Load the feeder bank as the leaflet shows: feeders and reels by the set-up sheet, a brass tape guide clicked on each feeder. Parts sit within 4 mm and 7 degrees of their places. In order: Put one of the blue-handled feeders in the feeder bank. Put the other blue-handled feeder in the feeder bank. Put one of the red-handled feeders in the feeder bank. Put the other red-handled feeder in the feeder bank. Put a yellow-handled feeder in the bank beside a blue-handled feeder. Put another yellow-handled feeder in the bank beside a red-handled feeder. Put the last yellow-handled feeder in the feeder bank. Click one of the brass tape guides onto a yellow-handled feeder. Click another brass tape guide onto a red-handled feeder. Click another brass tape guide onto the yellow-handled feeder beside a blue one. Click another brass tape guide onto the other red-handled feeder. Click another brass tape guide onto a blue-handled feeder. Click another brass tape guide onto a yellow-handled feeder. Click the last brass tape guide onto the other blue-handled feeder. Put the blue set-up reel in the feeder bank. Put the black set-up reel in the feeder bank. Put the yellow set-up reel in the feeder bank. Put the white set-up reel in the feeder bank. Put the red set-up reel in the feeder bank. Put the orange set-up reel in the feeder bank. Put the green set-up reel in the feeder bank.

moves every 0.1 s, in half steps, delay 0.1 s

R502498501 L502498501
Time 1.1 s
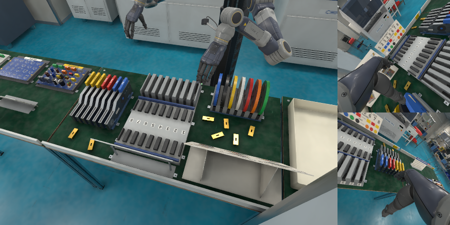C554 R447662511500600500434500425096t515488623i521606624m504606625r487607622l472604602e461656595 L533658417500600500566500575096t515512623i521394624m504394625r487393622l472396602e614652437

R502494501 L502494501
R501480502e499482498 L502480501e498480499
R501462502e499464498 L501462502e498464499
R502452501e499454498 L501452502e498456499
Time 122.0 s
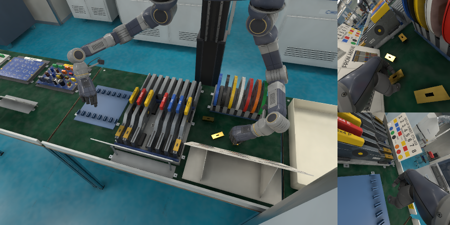C554 R391695413484598492546500411016t515525624i515568625m506543574r490540566l479539559e428656500 L570727368500600500597500478018t515476624i515431625m506457574r490460566l478461560e620681429

L492474507
L493464504
L493464504
L494478502
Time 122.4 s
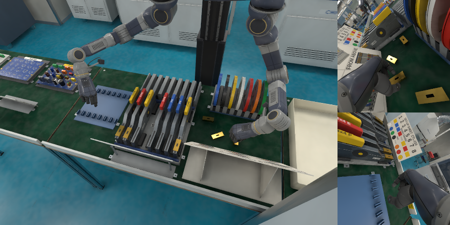C554 R391695413484598492546500411016t515525624i515568625m506543574r490540566l479539559e428656500 L569722368500600500597500478018t515476624i515431625m506457574r490460566l478461560e621681429

L496492501
hold
hold
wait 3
L499514502
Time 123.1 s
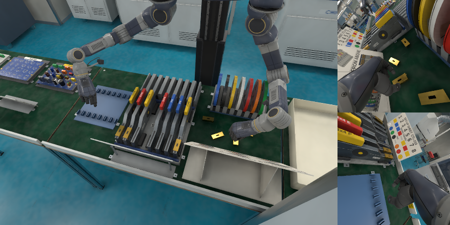C554 R391695413484598492546500411016t515525624i515568625m506543574r490540566l479539559e428656500 L568719368500600500597500477018t515476624i515431625m506457574r490460566l478461560e621681428

L499528502499500498500
L499536502
L497534505
L495522506
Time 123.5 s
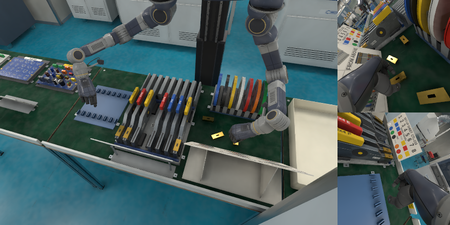C554 R391695413484598492546500411016t515525624i515568625m506543574r490540566l479539559e428656500 L569724368501600500597499478018t515476624i515431625m506457574r490460566l478461560e621681428

hold
hold
hold
L490486507e506496498
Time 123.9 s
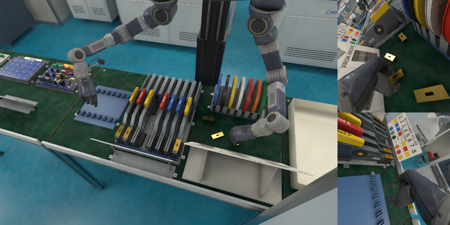C554 R392695413484598492546500411016t515525624i515568625m506543574r490540566l479539559e428656500 L570727367501600500597499478018t515476624i515431625m506457574r490460566l478461560e620682429

L490472507
L494464506
L495464506
L497478503
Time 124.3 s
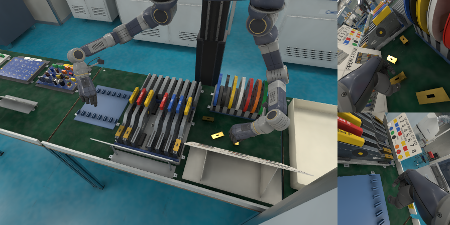C554 R391695413484598492546500411016t515525624i515568625m506543574r490540566l479539559e428656500 L569722368501600500597499478018t515476624i515431625m506457574r490460566l478461560e621681428

hold
L498498501
hold
hold
hold
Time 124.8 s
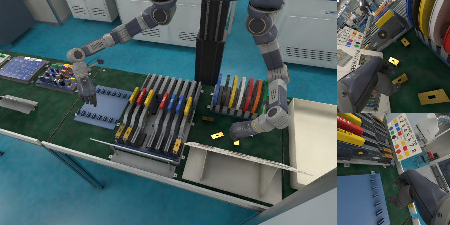C554 R391695413484598492546500411016t515525624i515568625m506543574r490540566l479539559e428656500 L568719368501600500597499477018t515476624i515431625m506457574r490460566l478461560e622680428

hold
L501514502501500502500
L501528502
L499536502
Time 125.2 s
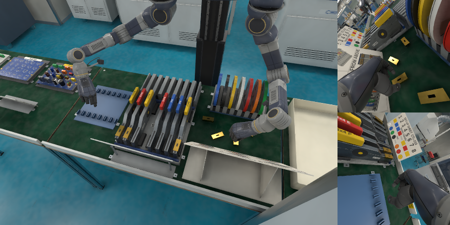C554 R391695413484598492546500411016t515525624i515568625m506543574r490540566l479539559e428656500 L569721368500600500597500478018t515476624i515431625m506457574r490460566l478461560e622680428

L499532504
L497520505
hold
hold
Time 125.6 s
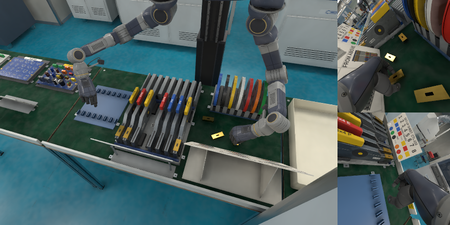C554 R391695413484598492546500411016t515525624i515568625m506543574r490540566l479539559e428656500 L570727367500600500597500478018t515476624i515430625m506457574r490460566l478461560e620681429

L492500507
L492498507
L492486507
L492474507
L493466504
L493464504
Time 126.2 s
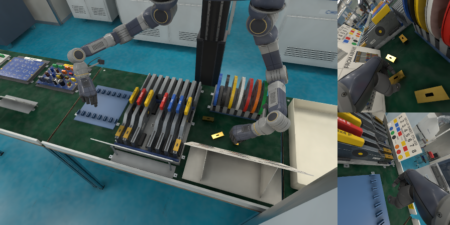C554 R391695413484598492546500411016t515525624i515568625m506543574r490540566l479539559e428656500 L570724368500600500597500478018t515476624i515431625m506457574r490460566l478461560e620681429

L495478504
hold
L496498501
hold
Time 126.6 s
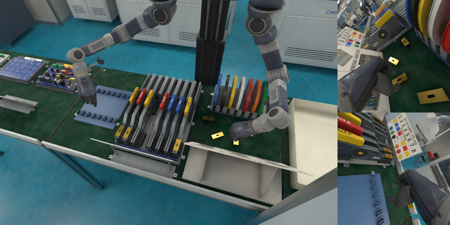C554 R391695413484598492546500411016t515525624i515568625m506543574r490540566l479539559e428656500 L569720368500600500597500478018t515476624i515431625m506457574r490460566l478461560e621681428

hold
hold
L499500502
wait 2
L499514502e503500503
L497528503
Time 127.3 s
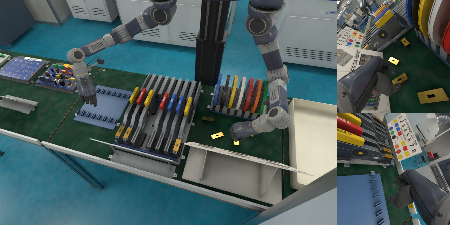C554 R391695413484598492546500411016t515525624i515568625m506543574r490540566l479539559e428656500 L569720368500600500597500478018t515476624i515431625m506457574r490460566l478461560e621681428

L499534502
L497532503
L497520505
hold
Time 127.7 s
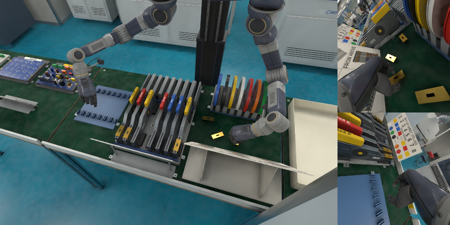C554 R391695413484598492546500411016t515525624i515568625m506543574r490540566l479539559e428656500 L569726367500600500597500478018t515476624i515431625m506457574r490460566l478461560e621681429

L494502506
hold
Lt500495500i500504500
Lt500494500i500510500
L494502506i500507500
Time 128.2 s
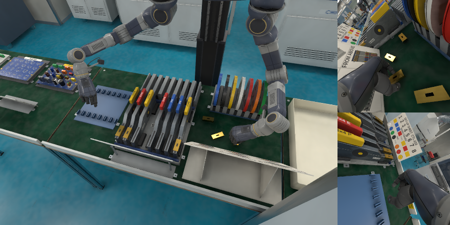C554 R391695413484598492546500411016t515525624i515568625m506543574r490540566l479539559e428656500 L570727368500600500597500478014t515474624i515432625m506457574r490460566l478461560e620681429

Lt500495500i500506500
Lt500497499i500503499
Lt500493498i501507498m500500498r500500498l501500498
Lt501489497i502511496m500500497r500500497
Lt501489497i502511496m500500497r500500497l501500497
L492498507500500500500t501488497i502512497m500500497r500500497
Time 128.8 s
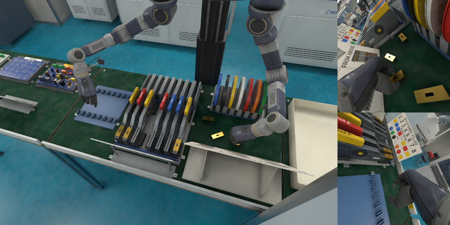C554 R391695413484598492546500411016t515525624i515568625m506543574r490540566l479539559e428656500 L570727368500600500597500478009t515471624i515437625m506456572r490460564l479461558e620681429

L492482507m500500497r500500497l500500498
L492462507m500500497r500500497l500500498
L491436505m500500497r500500497l500500498
L489416504
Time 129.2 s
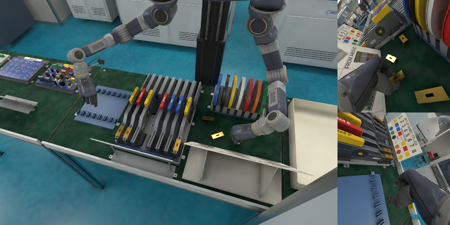C554 R391695413484598492546500411016t515525624i515568625m506543574r490540566l479539559e428656500 L569723368500600500598500478009t515471624i516438626m507456569r490460561l479460556e621681429

L484404503m500500497r500499497l500499498e521478466
L481400500e522472456
L473402500m500500497l500499498e515470447
L460408500e506468439
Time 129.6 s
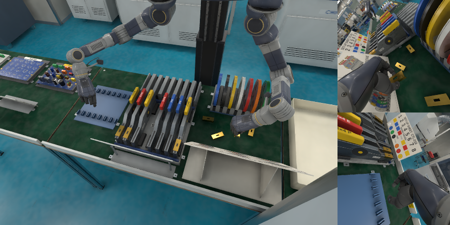C554 R390696413484598492545500411016t515525624i515568625m506543574r490540566l479539559e428656500 L565704368500600500597500478009t515471624i516438626m507456565r491459558l479460553e625677422

L442420501m500499498r499499499l500499498
L425432500
L411452498501502502500
L403470498501504502500r500498499
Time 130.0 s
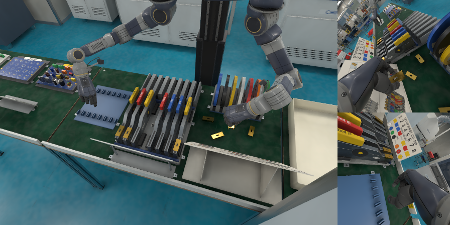C554 R391695413484598492546500411016t515525624i515568625m506543574r490540566l479539559e428656500 L553686368500600500597500478009t515471624i516438626m507455563r490458557l478458551e624670408

L401486497
L401498497498504501500e448478445
L399510500e445480452
L399518500500502500500
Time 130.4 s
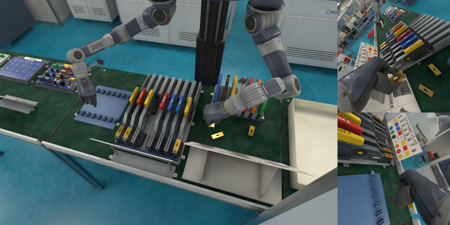C554 R390696413484598492546500411016t515525624i515568625m506543574r490540566l479539559e428656500 L531682367500600500597500475009t515471624i516438626m507455563r490457556l478458551e613665394

L401522497501502502500
L402524495499502502500
L403526496
L403526496498502501500
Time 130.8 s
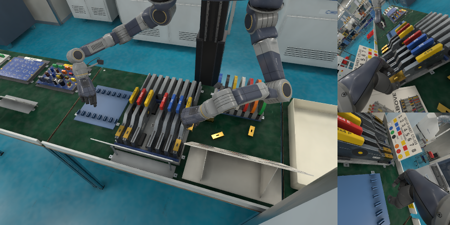C554 R390696413484598492546500411016t515525624i515568625m506543574r490540566l479539559e428656500 L509686366500600501596500473009t515471624i516438626m507455563r490457556l478458551e598662386

L403524496498504501500e423476480
L403524496e420472485
L403526496499502502500e414474493
L405526496499502502500
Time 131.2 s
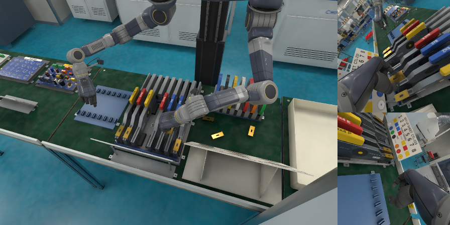C554 R390696413484598492546500411016t515525624i515568625m506543574r490540566l479539559e428656500 L486691366501600501596499471009t515471624i516438626m507455563r490457556l478458551e581657382

L417532494
L432540496496502501500
L461546495
L489548497499500502500t502488497
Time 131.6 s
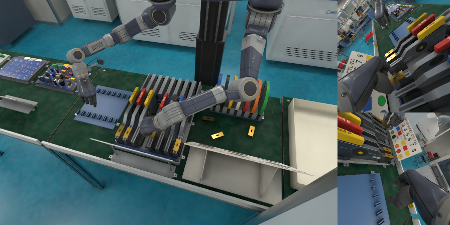C554 R390696413484598492546500411016t515525624i515568625m506543574r490540566l479539559e428656500 L467698365501600501595499469009t515471624i516438626m507455563r490457556l478458551e562652383

L503532497
hold
L504500501
hold
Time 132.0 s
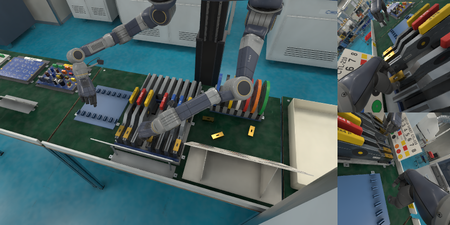C554 R391695413484598492546500411016t515525624i515568625m506543574r490540566l479539559e428656500 L465705365500600500595500469009t515471624i516438626m507455563r490457556l478458551e559653385

hold
hold
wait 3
L504498501
hold
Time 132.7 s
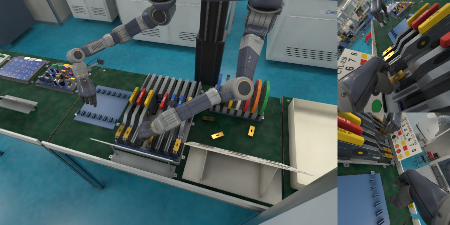C554 R390696413484598492546500411016t515525624i515568625m506543574r490540566l479539559e428656500 L465705365500600500595500469009t515471624i516438626m507455563r490457556l478458551e560653385

L504498501
hold
hold
L502500499500502500500
L502504499
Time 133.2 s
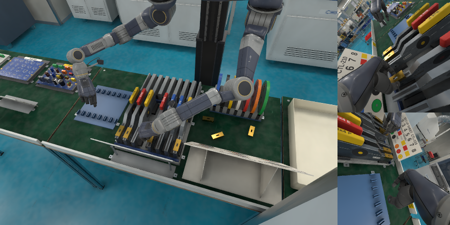C554 R390696413484598492546500411016t515525624i515568625m506543574r490540566l479539559e428656500 L465705365500600500595500469009t515471624i516438626m507455563r490457556l478458551e560654385

L502508499
L504514501
L504516501
L502518501500502500500
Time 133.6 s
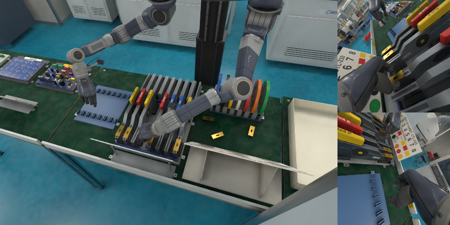C554 R390696413484598492546500411016t515525624i515568625m506543574r490540566l479539559e428656500 L465708364500600500595500468009t516471624i516438626m507455563r490457556l478458551e559654386

hold
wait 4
L504502501t502481494i503519493m500500501r500500501l500500501
Lt504472489i505527488
Li505528487
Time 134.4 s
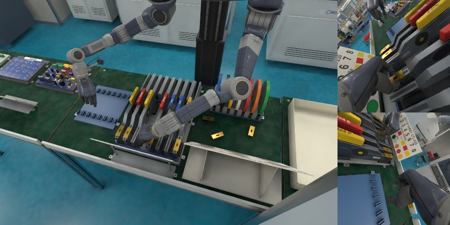C554 R390696413484598492546500411016t515525624i515568625m506543574r490540566l479539559e428656500 L465710364500600500595500468008t516470624i516438626m507455563r490457556l478458551e558654387

L504504501t504470488i506530486r500500499
L502508501t504469488l501500499
L502514501t504470488m500500499
L505518503t503471488i505528487
L505520503t503472489i505527488
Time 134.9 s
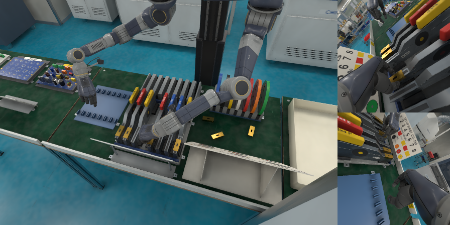C554 R391695413484598492546500411016t515525624i515568625m506543574r490540566l479539559e428656500 L465710364499600500595501467008t516470624i515439625m507455563r490457556l478458551e558654387

hold
L505516503t503473490
L505508503
L505502503t502473489
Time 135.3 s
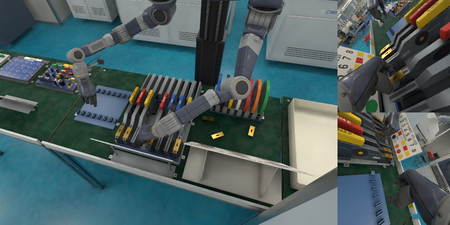C554 R391696413484598492546500411016t515525624i515568625m506543574r490540566l479539559e428656500 L465710364499600500595501468008t516470624i516438625m507455562r490457556l478458551e558654387

L505494503
L505488503
L505488503
hold
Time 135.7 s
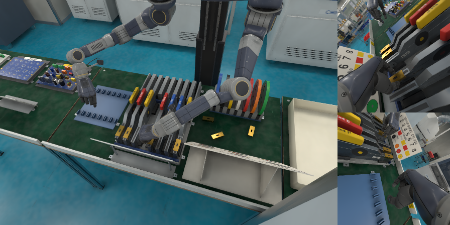C554 R390696413484598492546500411016t515525624i515568625m506543574r490540566l479539559e428656500 L465710364500600500595500468008t516470624i516438625m507455562r490457556l478458551e558654387

hold
Lt502474490i504526488
hold
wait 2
L503496503t501480493i502520492
